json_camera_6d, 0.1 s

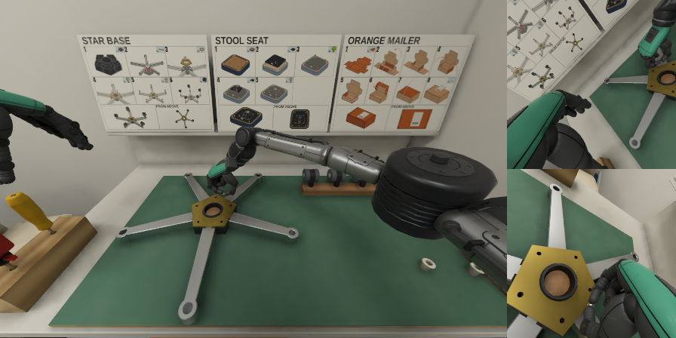R -97 84 548, 7 86 51, -96 -8 26, 0, tips 17 33 108, 20 50 103, 7 45 63, -10 43 56, -22 42 51. L -362 -20 303, 1 84 54, -20 53 -82, 96, tips 15 12 123, 21 -106 124, 4 -106 125, -13 -107 122, -28 -104 102. Base. Head 0 20. Camera 432, 0 -84 -54
{"right": {"position": [-0.097, 0.084, 0.548], "rotation": [-0.265, 0.509, -0.819, -0.962, -0.078, 0.263], "gripper": 0.000, "thumb": [0.017, 0.033, 0.108], "index": [0.020, 0.050, 0.103], "middle": [0.007, 0.045, 0.063], "ring": [-0.010, 0.043, 0.056], "little": [-0.022, 0.042, 0.051]}, "left": {"position": [-0.362, -0.020, 0.303], "rotation": [0.980, 0.100, -0.171, -0.197, 0.530, -0.825], "gripper": 0.096, "thumb": [0.015, 0.012, 0.123], "index": [0.021, -0.106, 0.124], "middle": [0.004, -0.106, 0.125], "ring": [-0.013, -0.107, 0.122], "little": [-0.028, -0.104, 0.102]}, "base": [0.000, 0.000, 0.000], "head": [0.001, 0.352]}

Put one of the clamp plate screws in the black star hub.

{"right": {"position": [-0.122, 0.087, 0.554], "rotation": [-0.266, 0.514, -0.815, -0.962, -0.082, 0.262], "gripper": 0.000, "thumb": [0.017, 0.036, 0.105], "index": [0.020, 0.051, 0.106], "middle": [0.007, 0.044, 0.063], "ring": [-0.011, 0.043, 0.056], "little": [-0.021, 0.041, 0.052]}, "left": {"position": [-0.362, -0.020, 0.302], "rotation": [0.980, 0.099, -0.171, -0.198, 0.530, -0.824], "gripper": 0.096, "thumb": [0.015, 0.012, 0.123], "index": [0.021, -0.106, 0.124], "middle": [0.004, -0.106, 0.125], "ring": [-0.013, -0.107, 0.122], "little": [-0.028, -0.104, 0.102]}, "base": [0.000, 0.000, 0.000], "head": [0.002, 0.352]}
